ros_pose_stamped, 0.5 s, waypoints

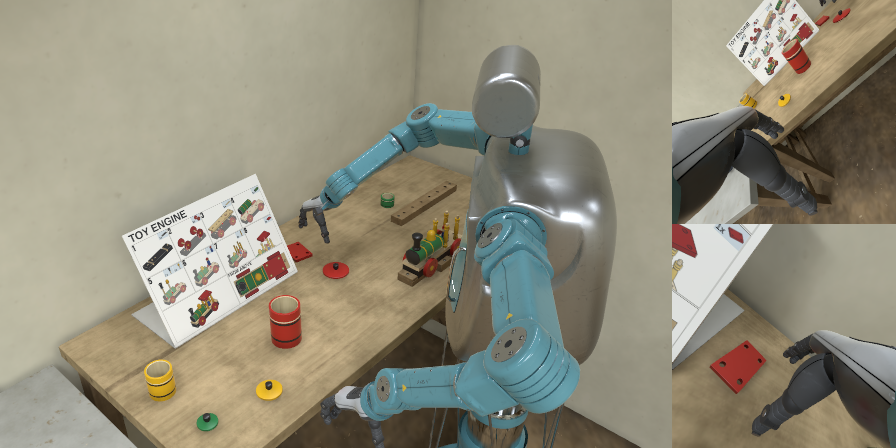R 565 -357 61, 1 0 -100, 81 -58 1, 96, tips 15 -10 124, 21 103 125, 4 103 125. L 285 375 108, 1 0 -100, -89 45 -1, 96, tips 15 12 123, 21 -106 124, 4 -106 125. Base. Camera 119 1194 1092, 20 -82 -53, -97 -23 -1
right_pose: {position: {x: 0.5648, y: -0.3572, z: 0.0610}, orientation: {x: 0.889, y: 0.458, z: 0.003, w: 0.003}}
right_gripper: {position: 0.0960}
right_thumb: {thumb_x: 0.0149, thumb_y: -0.0096, thumb_z: 0.1238}
right_index: {index_x: 0.0212, index_y: 0.1033, index_z: 0.1251}
right_middle: {middle_x: 0.0042, middle_y: 0.1030, middle_z: 0.1251}
left_pose: {position: {x: 0.2854, y: 0.3754, z: 0.1079}, orientation: {x: -0.523, y: 0.852, z: -0.002, w: 0.002}}
left_gripper: {position: 0.0960}
left_thumb: {thumb_x: 0.0152, thumb_y: 0.0120, thumb_z: 0.1231}
left_index: {index_x: 0.0212, index_y: -0.1057, index_z: 0.1242}
left_middle: {middle_x: 0.0041, middle_y: -0.1062, middle_z: 0.1253}
base: {forward: 0.0000, left: 0.0000, turn_left: 0.000}

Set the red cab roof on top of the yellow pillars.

right_pose: {position: {x: 0.6110, y: -0.3195, z: 0.0444}, orientation: {x: 0.913, y: 0.407, z: 0.000, w: 0.000}}
right_thumb: {thumb_x: 0.0150, thumb_y: -0.0094, thumb_z: 0.1240}
right_index: {index_x: 0.0212, index_y: 0.1026, index_z: 0.1249}
right_middle: {middle_x: 0.0042, middle_y: 0.1028, middle_z: 0.1250}
left_pose: {position: {x: 0.2854, y: 0.3755, z: 0.1077}, orientation: {x: -0.523, y: 0.852, z: -0.002, w: 0.002}}
base: {forward: -0.0001, left: 0.0000, turn_left: 0.000}
